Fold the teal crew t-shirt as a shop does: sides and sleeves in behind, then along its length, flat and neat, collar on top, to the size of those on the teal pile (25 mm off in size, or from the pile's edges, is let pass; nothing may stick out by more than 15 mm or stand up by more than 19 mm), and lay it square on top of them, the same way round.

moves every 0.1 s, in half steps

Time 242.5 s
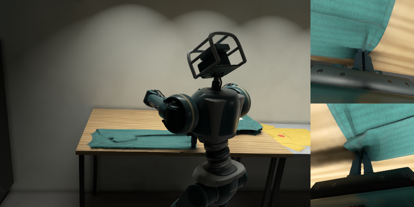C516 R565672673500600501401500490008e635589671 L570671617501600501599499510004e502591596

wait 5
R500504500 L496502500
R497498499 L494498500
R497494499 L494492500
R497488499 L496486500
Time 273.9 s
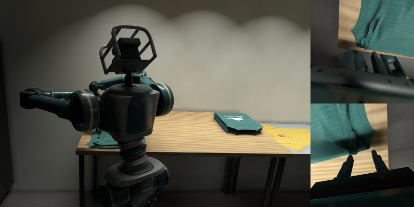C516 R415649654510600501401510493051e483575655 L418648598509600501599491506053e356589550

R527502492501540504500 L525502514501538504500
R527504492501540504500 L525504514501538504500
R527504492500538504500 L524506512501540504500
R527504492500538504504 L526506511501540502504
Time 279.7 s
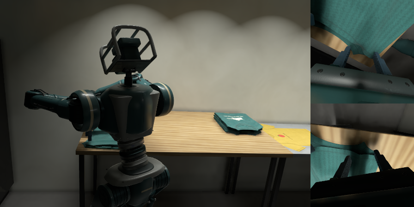C516 R407663645500600500456500590062e477580653 L411661605500600500544500410062e359591554

R549498509 L539500506
R553498509 L544500509
R543500507 L534500506
R533506502 L525506503
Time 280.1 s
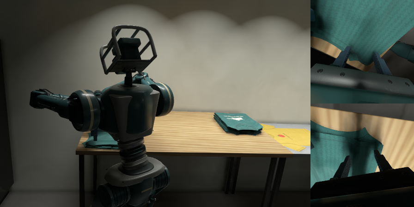C516 R417662647499600500456500590062e486578657 L419662607500600500544500410062e363592560

R527512502 L520512503
R520518503 L516518502
R513520501 L511520500
R506518500 L506518500
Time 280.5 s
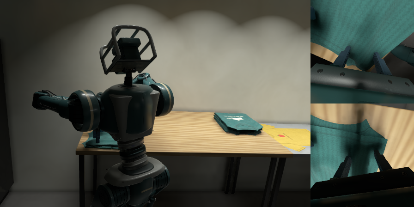C516 R421666647500600500456500590062e489579658 L422665607500600500544500410062e365594562

R503516501 L502516499
R501516502 L500514500
R498514501 L498512501
R498514501 L500512500
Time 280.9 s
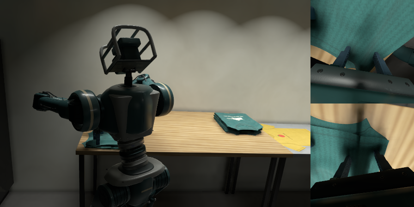C516 R421669647500600500456500590062e488581659 L422668607500600500544500410062e365596562

R500512500 L500510500
L500506500
hold
hold
R500502500
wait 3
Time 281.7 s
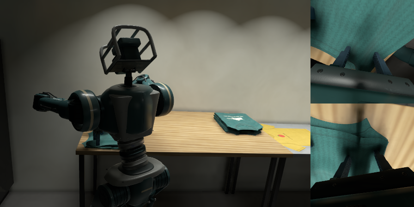C516 R421670647500600500456500590062e488582659 L422669607500600500544500410062e365597562

R493502498 L494502500
R487502499500498500500 L489502500
R482502498 L485502499500498500500
R480500499500498500500 L483502500
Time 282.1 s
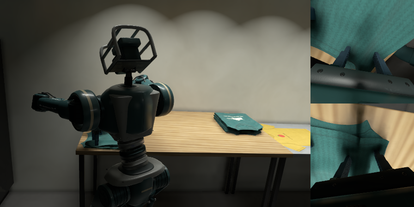C516 R418670647500600500455500589062e486582658 L420669607500600500544499410062e364597561

R477500501500498500500 L479500502501496502500
R475500501500498500500 L477500501
R474500499500496500500 L477502501500498500500
R474502499 L477502501500498500500
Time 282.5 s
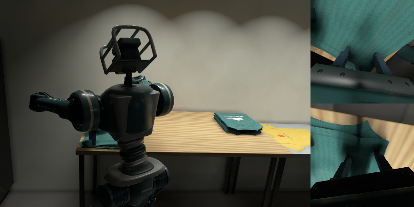C516 R413670647500600500453500588062e482583656 L415669607500600500546500411062e362596559

R472502500500498500500 L477502501
R472502500500498500500 L474502499500496500500
R471500498500496500500 L474502499
R471500498 L477500501
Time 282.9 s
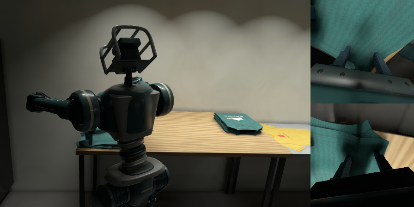C516 R407670647500600500452500588062e477585654 L410669607500600500548499412062e360596556

R472500500500498500500 L478500500501498502500
R475502501500496500500 L477502501
R477502501 L478502500500498500500e495492491
R478502500 L481502501500498500500
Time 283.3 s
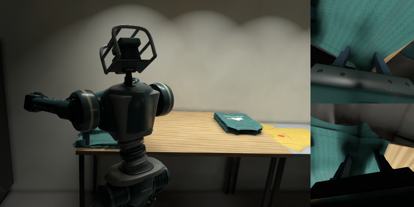C516 R402670647500600500450500587062e472587651 L406669607500600500549500413062e359595553

R481500501501498502500 L483502500500498500500
R485502499 L487502501
R491502499 L492500501
hold
